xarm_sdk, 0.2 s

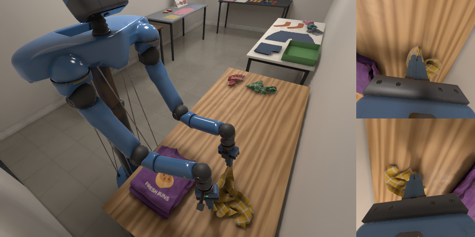R 677 -153 941, 27 -3 -96, -88 -42 -24, 2. L 664 101 938, 24 -5 -97, 97 -9 24, 3. Base. Camera 764 -493 1798, -43 59 -68, 83 56 -4
right.set_servo_cartesian([676.5, -152.5, 941.1, -166.1, -8.1, -66.4])
right.set_gripper_position(17)
left.set_servo_cartesian([663.7, 100.5, 938.1, 166.2, 1.6, 84.4])
left.set_gripper_position(23)
base.move(0.0, 0.0, 0.0)

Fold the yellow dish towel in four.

right.set_servo_cartesian([676.5, -152.5, 941.0, -166.1, -8.1, -66.4])
right.set_gripper_position(0)
left.set_servo_cartesian([663.6, 100.4, 937.9, 166.1, 1.6, 84.4])
left.set_gripper_position(0)
base.move(-0.1, 0.0, 0.0)
